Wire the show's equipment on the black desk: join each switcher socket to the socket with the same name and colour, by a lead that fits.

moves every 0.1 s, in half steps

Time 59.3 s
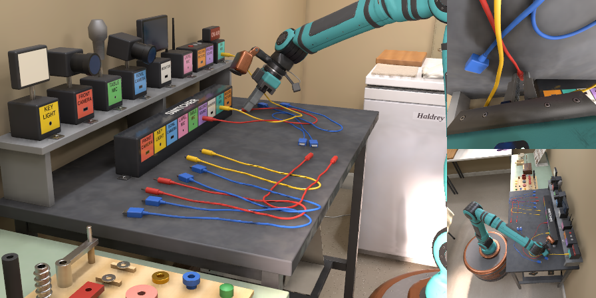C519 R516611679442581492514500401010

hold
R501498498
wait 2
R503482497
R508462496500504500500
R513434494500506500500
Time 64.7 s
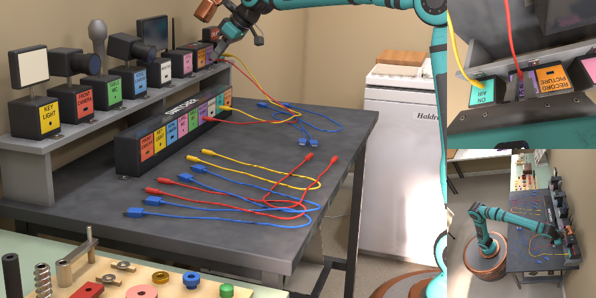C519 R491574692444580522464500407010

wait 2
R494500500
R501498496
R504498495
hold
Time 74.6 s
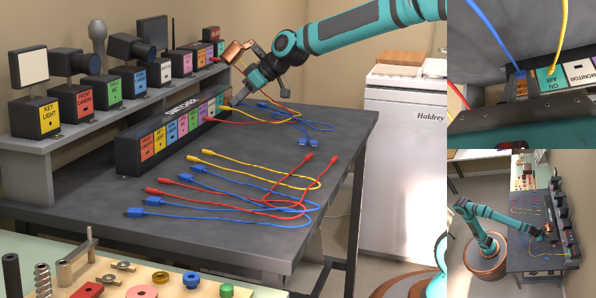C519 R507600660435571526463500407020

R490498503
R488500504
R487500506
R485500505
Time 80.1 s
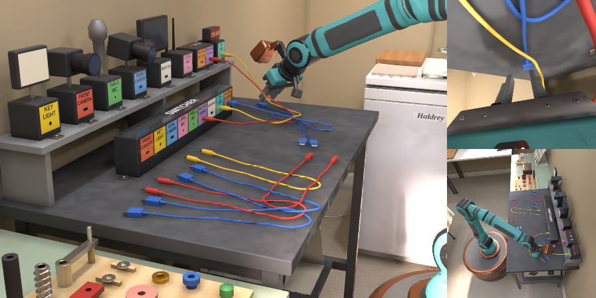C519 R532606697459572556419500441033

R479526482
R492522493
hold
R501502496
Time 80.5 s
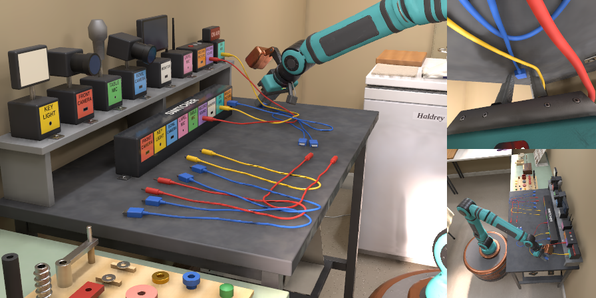C519 R529610695459572556419500441033

hold
R503498497500500500467
R501498498
hold
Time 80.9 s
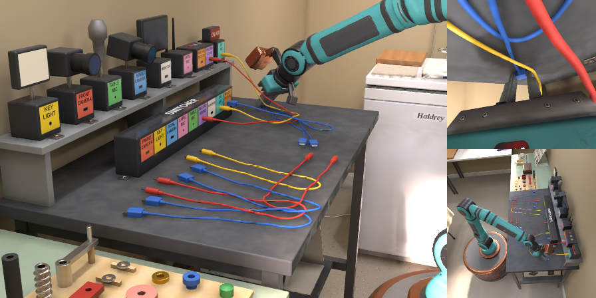C519 R529610695459572556419500441020

hold
hold
hold
R504482500500498500500
R507462498500496500500
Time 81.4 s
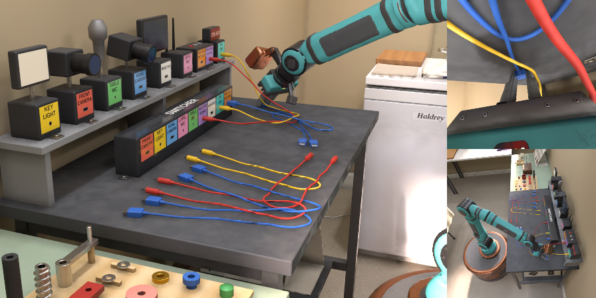C519 R529610695459572556420500441020

R513432500500494500500
R517408500500492500500
R518390502500490500500
R519380501502488501500
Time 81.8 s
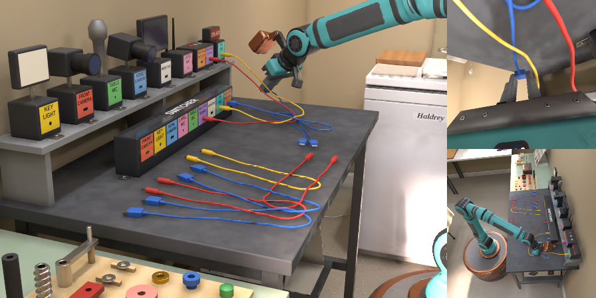C519 R532596696457572554422500437020

R508376495502484501500
R493378485502478501500
R461396467499470502500
R429420449499464502500
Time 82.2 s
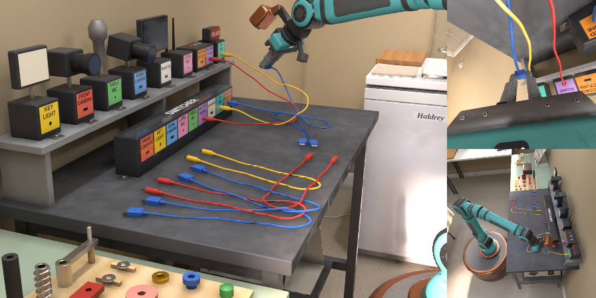C519 R530578693450572549431500428020

R401450434499458502500
R387470424501456503500
R381484422501456503500
R381490422499458502500
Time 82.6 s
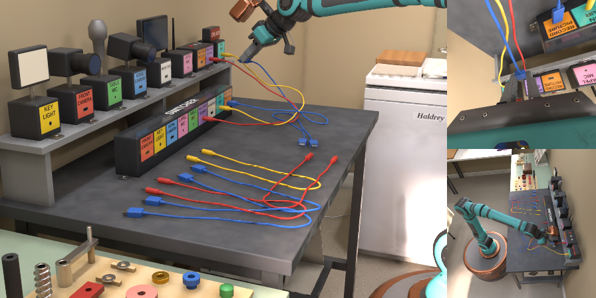C519 R512573682440571536449501414020

R385496436499464502500
R393500454499472502500
R410502478499482502500
R434504495
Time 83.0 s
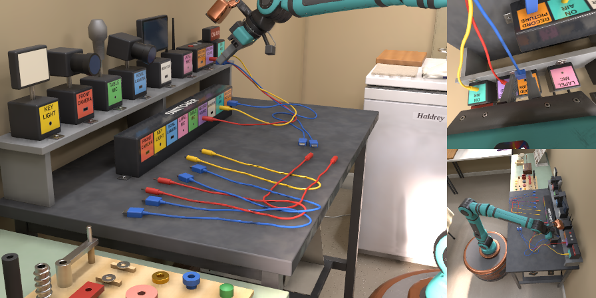C519 R495573676435571527462500407020

R459502502
hold
hold
hold
hold
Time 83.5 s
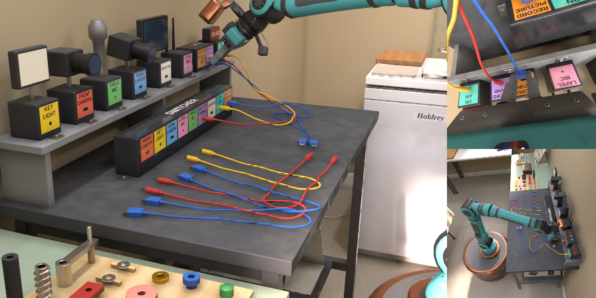C519 R492574676435571526463500407020

R501498498
R498498499
R494498500
R489498502
R489498502
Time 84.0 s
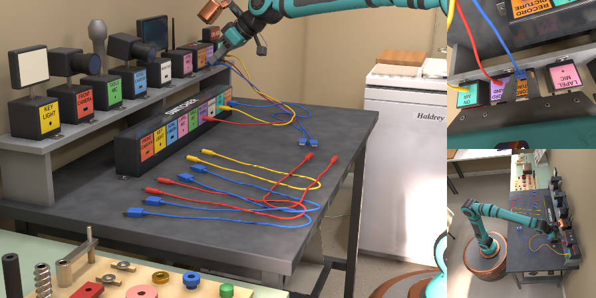C519 R490574677435571526463500407020

R489498502
R489498502
R489498502
R489498502
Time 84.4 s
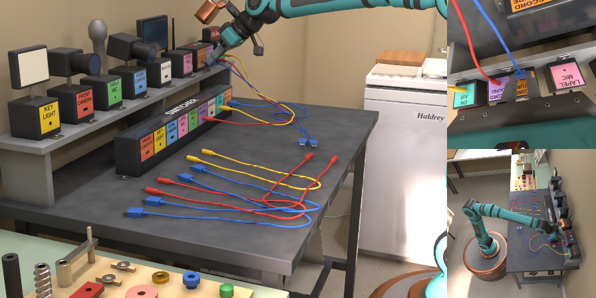C519 R488574677435571526463500407020

R489496502
R489496502
R490496503
R490496503502498501500
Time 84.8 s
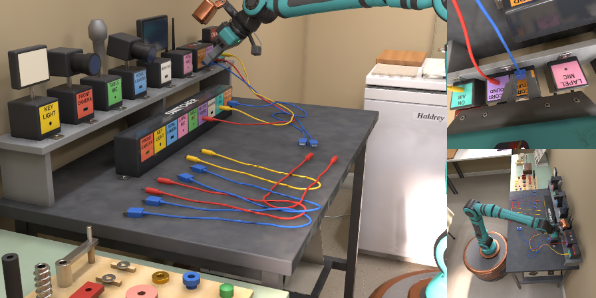C519 R487574678435572526463500407020

R489498502
R489498502
R489498502
R487498501
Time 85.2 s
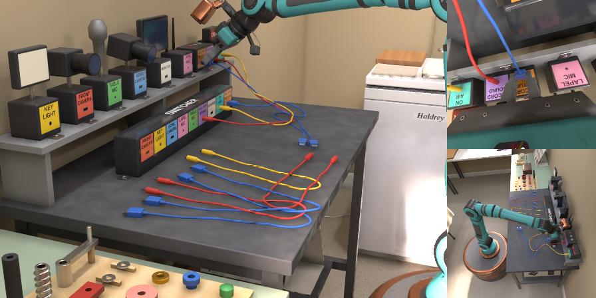C519 R486574678435572526464501407020

R487500501
R489500502
R489500502
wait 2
R496498499
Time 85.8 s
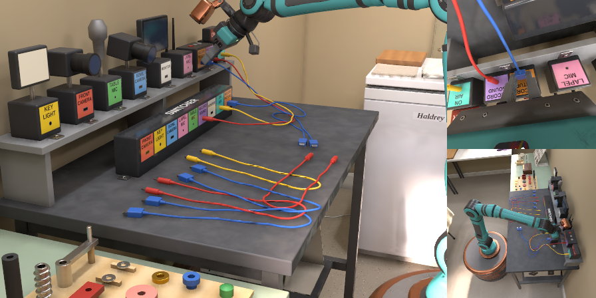C519 R486574678436572526464500407020

R501498496
R503498497
hold
hold
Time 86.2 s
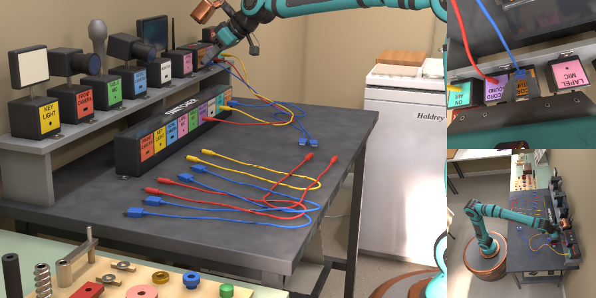C519 R486574678435571526464501407020

R501496496500500500510
hold
hold
hold
R503494497
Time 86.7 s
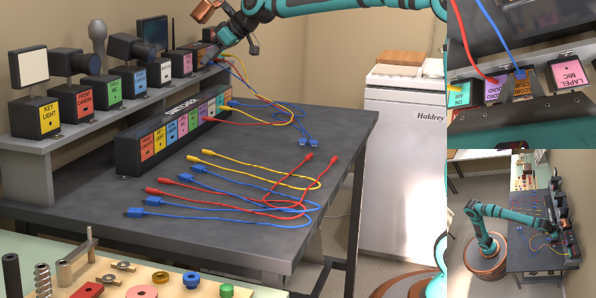C519 R486574678435571526463501407030

R511482493500498500500
R521462489500494500500
R541440477500486500500
R558428459500478500497
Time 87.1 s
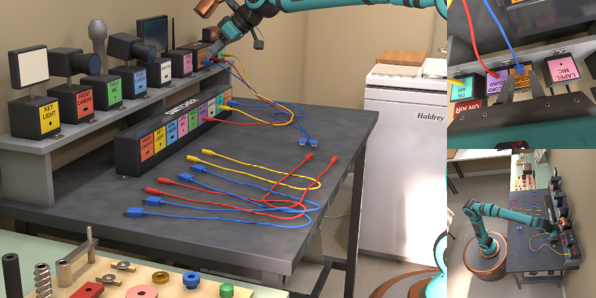C519 R489569676434571523467501405030

R575440434500462500500
R584464410500448500500
R589500392500436500500
R588526383498430499500
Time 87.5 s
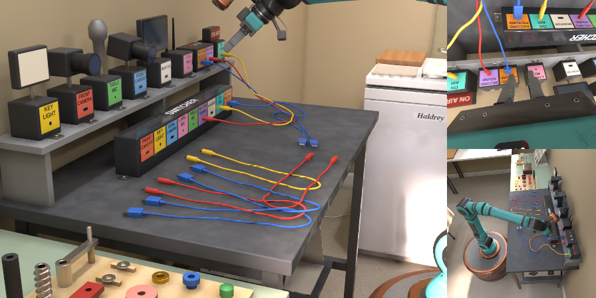C519 R502564663430571505494501400027

R587544379498426499500
R587550379498424499500
R588552377498424499500
R590552377499424497500
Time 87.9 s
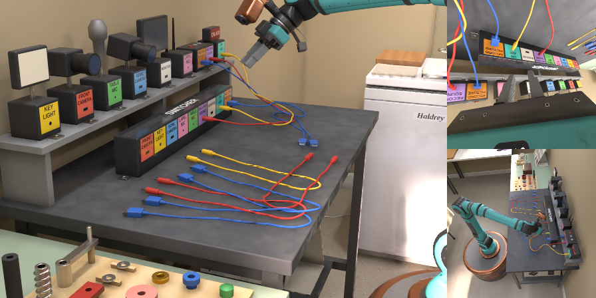C519 R516571644434571477534501406027

R592554378499424497500
R593554379499422497500
R595554381499422497500
R597554382499422497500
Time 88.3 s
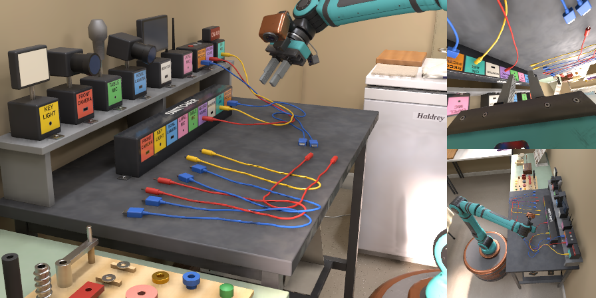C519 R530580625449572453569501428027

R597554382499424497500
R598556385499424497500
R591558393499430497500
R581560406499438497500
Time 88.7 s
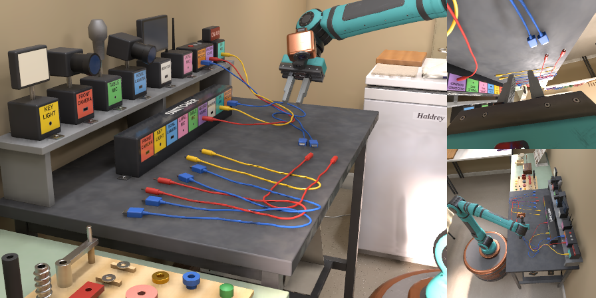C519 R544589607472572437592501460027

R558562434499456497500
R535558462499472497500
R517540483
hold
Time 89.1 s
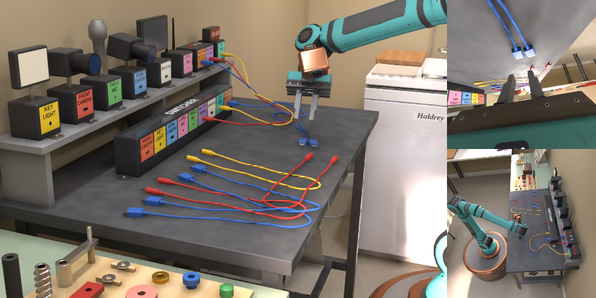C519 R550598601483572433597500475027

hold
hold
hold
R498516510500496500500
R496532522500494500500
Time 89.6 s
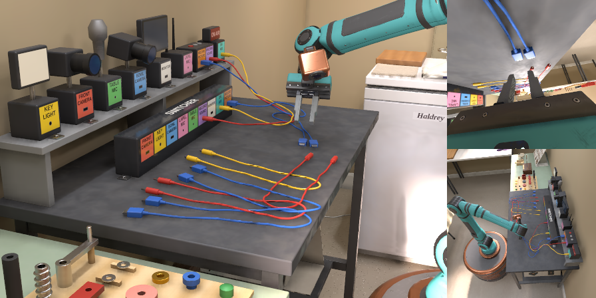C519 R550599601484572433597500477027

R493550530500492500500
R494556528500492500500
R498552518
R501544509502496501500
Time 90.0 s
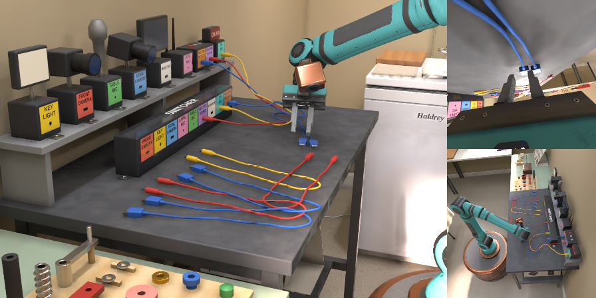C519 R549608606487572432598500481027

R510528502
R520514497
R528504493
R528500493
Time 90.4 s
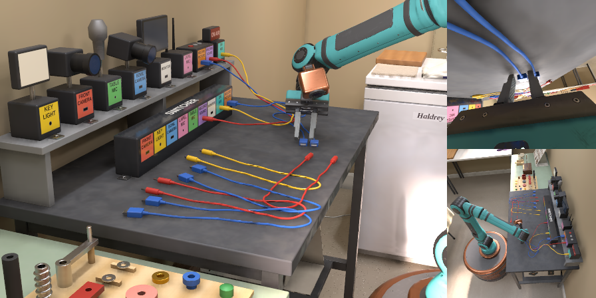C519 R552611605487572432598500481027

R521498495
R510498497
R496498500
R483498500
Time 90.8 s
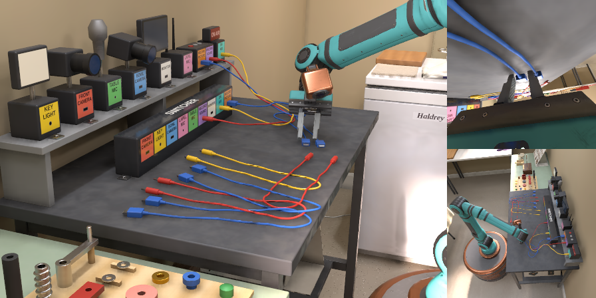C519 R553611605487572432598500481027

R482498496
R487498489
R494498483
R497498480
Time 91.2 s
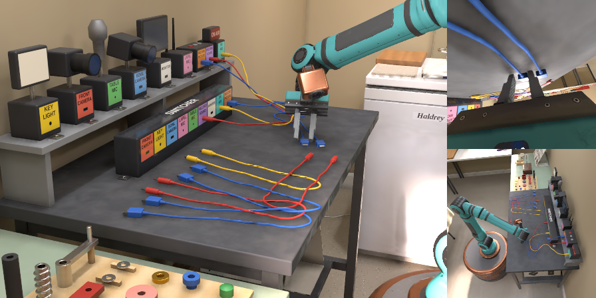C519 R551611604487572432598500481027

R497498480
R499498480
R499498485
R500498489
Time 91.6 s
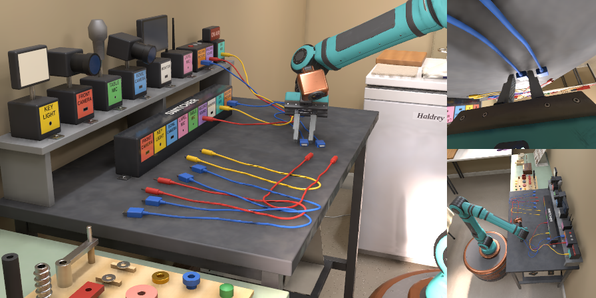C519 R550611601487572432598500481027

R500498494
hold
R501498496500500500473
hold
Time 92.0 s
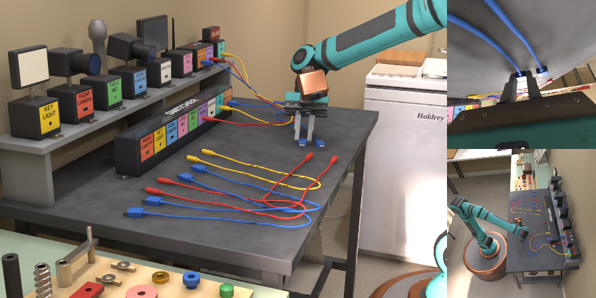C519 R550611600487572432598500481020

hold
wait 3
R500478500500502500500
R495458502500506500500
R479440510500524500500
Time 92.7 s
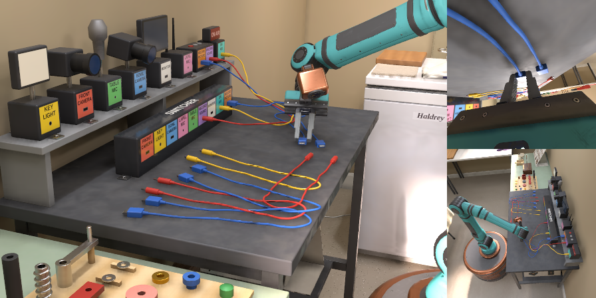C519 R550609600486572432598500480020

R459436519500546500500
R441448527499566502500
R432460535499578502500
R429470538499582502500
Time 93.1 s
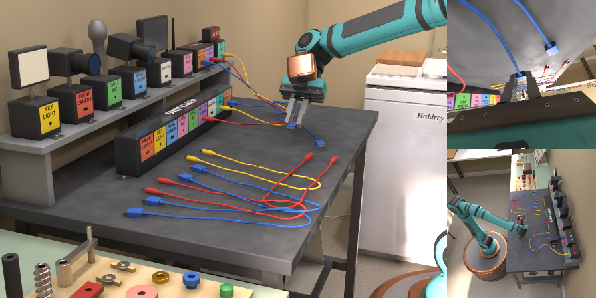C519 R542600604468572439588499453020

R427474541499586502500
R427476541501586503500
R428476544501586503500
R428476544501586503500
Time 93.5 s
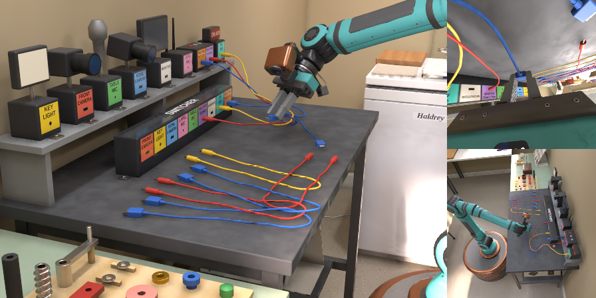C519 R530597611444572459558499418020

R430476545501586503500
R432476545501586503500
R436478547501586503500
R439482546501580503500
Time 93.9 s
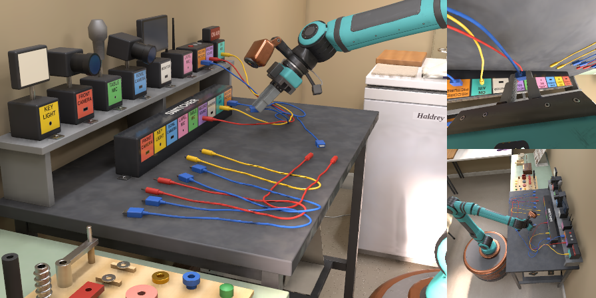C519 R519593618432572489515499401020

R442484543503576503500
R440498542503568503500
R431520543503562503500
R431540538501546503500
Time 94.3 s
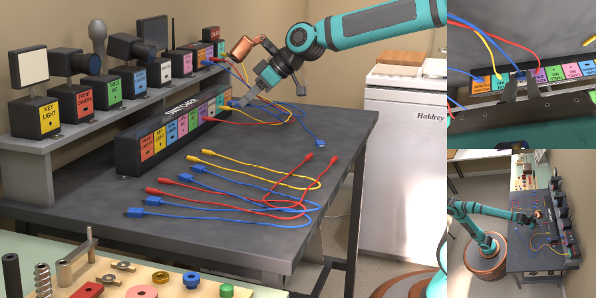C519 R510593625433572517476500403020

R441550527501528503500
R462542516
R483524506
R495510502
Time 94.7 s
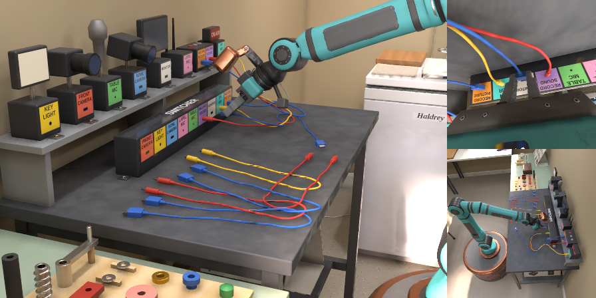C519 R502600629435571525464500407020

hold
hold
hold
hold
R497498501
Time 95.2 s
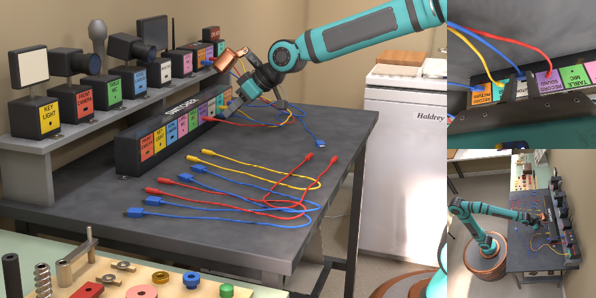C519 R502601629434571525464500407020

R495498502500502500500
R490498505
R490496505
R488496504
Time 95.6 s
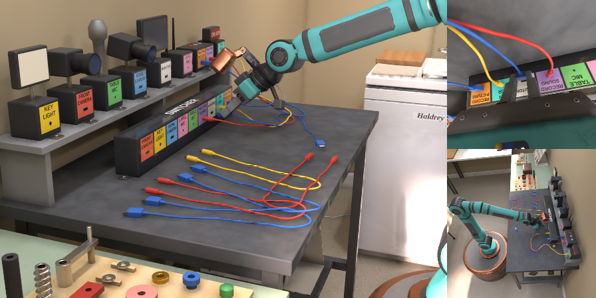C519 R500601630435571526463500407020

R488496504
R489496502
R490498505
R490498503
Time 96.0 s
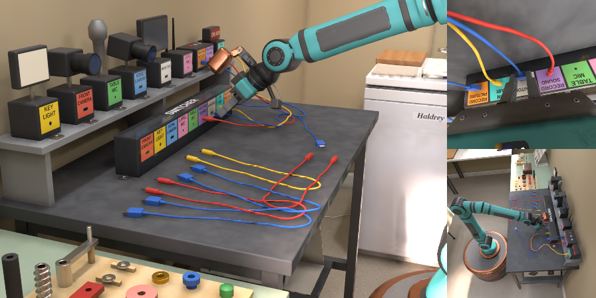C519 R498601631435571526463500407020

R490498505
R490498503
R492498504
R490500503
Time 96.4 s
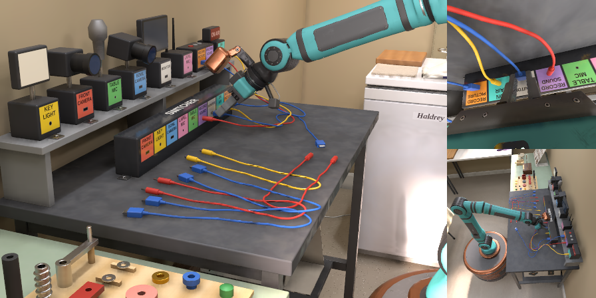C519 R497600631435572526463500407020

R490500503
R488500504
R487500506
R485500505
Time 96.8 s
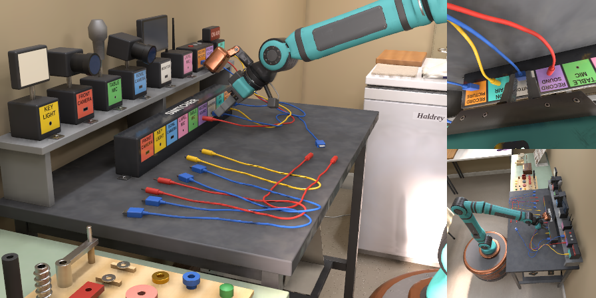C519 R496600631435572525463500407020

R485502505
R485502505
hold
hold
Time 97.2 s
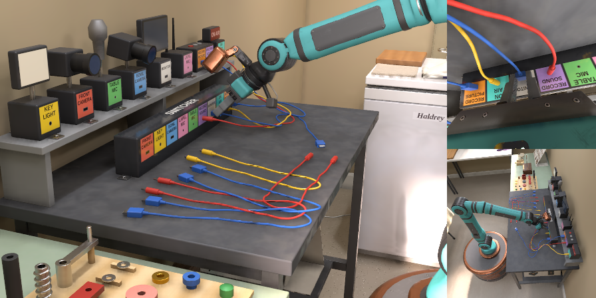C519 R495600632435572526463500407020

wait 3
R497500501
R503498499
hold
R504498500
hold
